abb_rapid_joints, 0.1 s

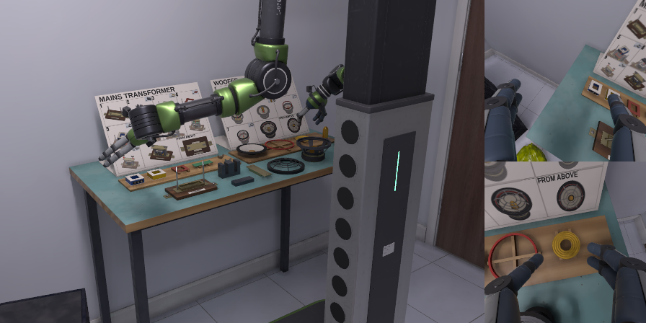R joints 21 -4 82 48 -70 49, 512 -284 100, 49 -7 -87, -9 -100 3, 66, tips 0 -42 146, 12 41 147, -12 41 147. L joints 78 -3 85 64 -98 19, 347 559 192, 74 27 -61, 41 -91 10, 126, tips 0 75 145, 12 -74 147, -12 -74 147. Torso joints 841. Base. Camera -975 1011 659, 78 -51 -35, -55 -84 -1
T_ROB_R: MoveAbsJ [20.6,-4.3,81.9,48.4,-69.9,48.8], vmax, fine, tool0;
T_ROB_R: g_MoveTo 66.0;
T_ROB_R: Set_thumb [0.0,-42.2,145.9];
T_ROB_R: Set_index [11.5,41.0,146.5];
T_ROB_R: Set_middle [-11.5,40.6,146.9];
T_ROB_L: MoveAbsJ [78.4,-3.4,85.4,64.5,-98.2,18.6], vmax, fine, tool0;
T_ROB_L: g_MoveTo 126.1;
T_ROB_L: Set_thumb [0.0,75.2,145.4];
T_ROB_L: Set_index [11.5,-74.1,146.5];
T_ROB_L: Set_middle [-11.5,-74.1,146.5];
Set_torso [841.0];
Set_base [0.0,0.0,0.0];

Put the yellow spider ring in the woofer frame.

T_ROB_R: MoveAbsJ [20.7,-3.8,80.3,49.2,-67.9,47.3], vmax, fine, tool0;
T_ROB_R: Set_thumb [0.0,-42.5,145.9];
T_ROB_R: Set_index [11.5,41.0,146.7];
T_ROB_R: Set_middle [-11.5,41.0,147.0];
